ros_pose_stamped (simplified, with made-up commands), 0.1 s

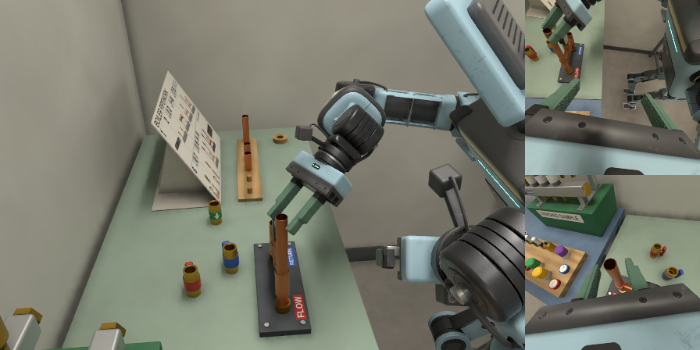R 597 97 235, 66 46 -59, 57 -82 -2, 44. L 418 288 309, -8 -74 -66, -99 10 0, 110. Base. Camera 620 707 698, 2 -86 -52, -100 0 -3
right_pose: {position: {x: 0.5974, y: 0.0967, z: 0.2348}, orientation: {x: -0.853, y: -0.261, z: -0.430, w: 0.141}}
right_gripper: {position: 0.0444}
left_pose: {position: {x: 0.4177, y: 0.2882, z: 0.3092}, orientation: {x: 0.610, y: -0.678, z: 0.275, w: 0.304}}
left_gripper: {position: 0.1100}
base: {forward: 0.0000, left: 0.0000, turn_left: 0.000}

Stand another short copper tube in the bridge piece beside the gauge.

right_pose: {position: {x: 0.5782, y: 0.0719, z: 0.2668}, orientation: {x: -0.854, y: -0.258, z: -0.430, w: 0.139}}
left_pose: {position: {x: 0.4175, y: 0.2880, z: 0.3093}, orientation: {x: 0.611, y: -0.678, z: 0.275, w: 0.304}}
base: {forward: 0.0000, left: -0.0002, turn_left: 0.000}
